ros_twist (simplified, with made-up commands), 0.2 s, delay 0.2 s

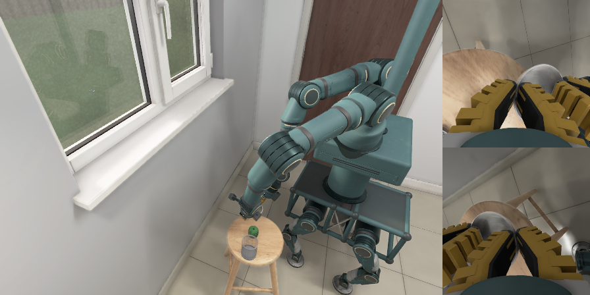R 347 282 467, 33 34 -88, -3 -93 -37, 1. L 359 359 465, 21 -43 -88, -25 -89 38, 1. Camera 62 1020 1336, 45 -68 -58, -83 -55 0

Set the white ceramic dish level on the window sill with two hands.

right_twist: {linear: {x: 0.090, y: -0.022, z: 0.153}, angular: {x: 0.00, y: 0.00, z: 0.05}}
right_gripper: {position: 0.000}
left_twist: {linear: {x: 0.089, y: -0.021, z: 0.153}, angular: {x: -0.01, y: 0.00, z: 0.04}}
left_gripper: {position: 0.000}
